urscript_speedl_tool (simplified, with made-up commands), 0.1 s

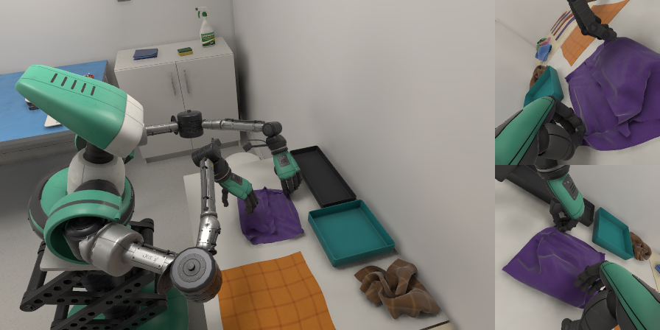R -72 725 706, -18 98 0, 98 18 -2, 54, tips 15 13 124, 21 82 125, 4 81 125, -13 82 122, -28 82 109. L 97 778 821, 17 98 1, -23 3 97, 0, tips 15 -49 120, 22 -57 126, 4 -52 123, -13 -51 122, -27 -52 110. Base. Camera 802, -3 63 78, 100 5 0

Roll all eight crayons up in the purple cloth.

right: speedl(in_tool([0.029, -0.043, 0.001, 0.00, 0.00, 0.00]), a=5)
right: rq_move(127)
right: set_thumb([0.000, 0.000, 0.000])
right: set_index([0.000, 0.000, 0.000])
right: set_middle([0.000, 0.000, 0.000])
right: set_ring([0.000, 0.000, 0.000])
right: set_little([0.000, 0.000, 0.000])
left: speedl(in_tool([0.000, 0.000, 0.000, 0.00, 0.00, 0.00]), a=5)
left: rq_move(255)
left: set_thumb([0.000, 0.000, 0.000])
left: set_index([0.000, 0.000, 0.000])
left: set_middle([0.000, 0.000, 0.000])
left: set_ring([0.000, 0.000, 0.000])
left: set_little([0.000, 0.000, 0.000])
set_base([0.000, 0.000, 0.00])
